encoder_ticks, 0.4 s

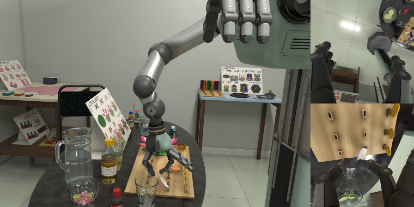R joints 60 18 -99 88 -71 -18 -11, 382 -42 83, -16 4 -99, -97 19 16, 15, tips 0 -36 145, 23 101 130, 0 -3 138, -23 103 129. L joints 4 134 5 124 -69 40 -138, 376 415 550, 0 0 -100, 0 -100 0, 126, tips 0 76 145, 23 -74 147, 0 -74 147, -23 -74 147. Torso joints 881. Base. Camera 537 823 530, -14 -97 -22, -99 13 3
2731,2258,926,3052,1238,1838,1920,15,0,-36,145,23,101,130,0,-3,138,-23,103,129,2093,3568,2107,3455,1260,2507,477,126,0,76,145,23,-74,147,0,-74,147,-23,-74,147,881,0,0,2048

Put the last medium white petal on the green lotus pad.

2722,2247,920,3038,1239,1832,1927,15,0,-36,145,23,103,129,0,-4,138,-23,102,129,2094,3568,2107,3455,1260,2507,476,126,0,76,145,23,-74,147,0,-74,147,-23,-74,147,881,0,0,2048
